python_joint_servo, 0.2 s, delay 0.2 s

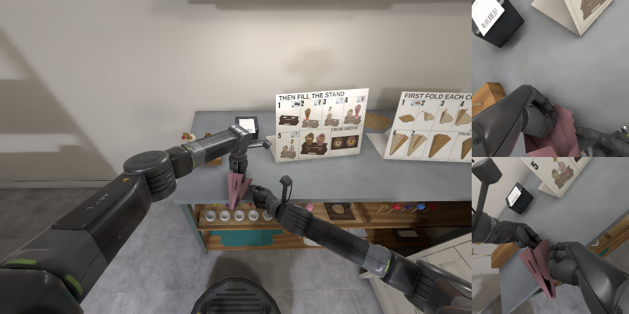R joints 20 40 -58 116 7 -45 146, 413 -39 51, 31 89 -34, 70 -45 -55, 0, tips 33 78 95, 28 108 123, 5 40 64, -10 38 58, -22 38 55. L joints 69 -2 -86 44 69 -75 45, 512 -27 13, -54 3 -84, -84 4 54, 0, tips 14 -38 123, 23 -46 124, 6 -47 123, -10 -41 61, -22 -40 55. Torso joints 388. Base. Head 0 47. Camera 69 -3 629, 68 0 -73, 0 -100 0
right.servo_j([0.341, 0.694, -1.009, 2.022, 0.121, -0.791, 2.546])
right.gripper.move(0.000)
right.move_thumb(0.033, 0.078, 0.095)
right.move_index(0.028, 0.108, 0.123)
right.move_middle(0.005, 0.040, 0.064)
right.move_ring(-0.010, 0.038, 0.058)
right.move_little(-0.022, 0.038, 0.055)
left.servo_j([1.205, -0.036, -1.508, 0.767, 1.201, -1.307, 0.790])
left.gripper.move(0.000)
left.move_thumb(0.014, -0.038, 0.123)
left.move_index(0.023, -0.046, 0.124)
left.move_middle(0.006, -0.047, 0.123)
left.move_ring(-0.010, -0.041, 0.061)
left.move_little(-0.022, -0.040, 0.055)
torso.move(0.388)
base.move(0.000, 0.000, 0.000)
head.move(-0.004, 0.823)

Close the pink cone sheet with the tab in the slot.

right.servo_j([0.340, 0.692, -0.994, 2.016, 0.126, -0.793, 2.557])
right.move_thumb(0.033, 0.078, 0.094)
right.move_index(0.031, 0.112, 0.120)
right.move_middle(0.005, 0.040, 0.063)
right.move_little(-0.021, 0.038, 0.055)
left.servo_j([1.194, -0.040, -1.512, 0.764, 1.200, -1.302, 0.791])
left.move_thumb(0.015, -0.041, 0.122)
left.move_index(0.024, -0.049, 0.125)
left.move_middle(0.006, -0.049, 0.125)
